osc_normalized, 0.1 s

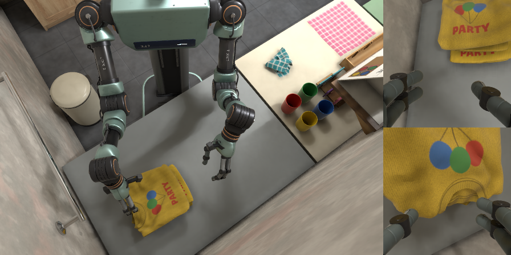R 673 -162 140, 29 13 -95, 90 30 31, 72, tips 0 -45 146, 12 44 146, -12 44 147. L 594 139 187, 55 -40 -73, -82 -43 -38, 60, tips 0 39 145, 12 -38 147, -12 -38 147. Base. Camera 784 46 1197, -33 3 -94, 7 100 1

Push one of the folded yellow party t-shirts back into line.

[0.042, -0.038, -0.011, -0.035, 0.004, -0.022, -0.15, 0.000, 0.000, 0.000, 0.000, 0.000, 0.000, 0.000, 0.000, 0.000, 0.000, 0.000, 0.000, 0.000, 0.000, 0.000, 0.04, 0.000, 0.000, 0.000, 0.000, 0.000, 0.000, 0.000, 0.000, 0.000, 0.000, 0.000, 0.000]
